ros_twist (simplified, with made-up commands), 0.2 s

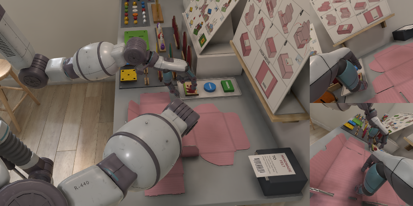R 647 -38 23, 1 0 -100, 20 98 1, 35, tips 21 20 153, 22 96 155, 9 55 93. L 716 189 56, 36 -13 -92, -93 -1 -36, 31, tips 21 -23 153, 22 -93 154, 9 -54 93. Base. Camera 554 -675 775, 3 74 -67, 100 -7 -2

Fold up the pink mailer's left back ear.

right_twist: {linear: {x: 0.003, y: 0.000, z: -0.043}, angular: {x: 0.00, y: 0.00, z: 0.00}}
right_gripper: {position: 0.036}
right_thumb: {thumb_x: 0.000, thumb_y: 0.000, thumb_z: 0.000}
right_index: {index_x: 0.000, index_y: 0.000, index_z: 0.000}
right_middle: {middle_x: 0.000, middle_y: 0.000, middle_z: 0.000}
left_twist: {linear: {x: 0.002, y: 0.000, z: -0.044}, angular: {x: 0.00, y: 0.00, z: 0.00}}
left_gripper: {position: 0.031}
left_thumb: {thumb_x: 0.000, thumb_y: 0.000, thumb_z: 0.000}
left_index: {index_x: 0.000, index_y: 0.000, index_z: 0.000}
left_middle: {middle_x: 0.000, middle_y: 0.000, middle_z: 0.000}
cmd_vel: {linear: {x: 0.000, y: 0.000}, angular: {z: 0.00}}
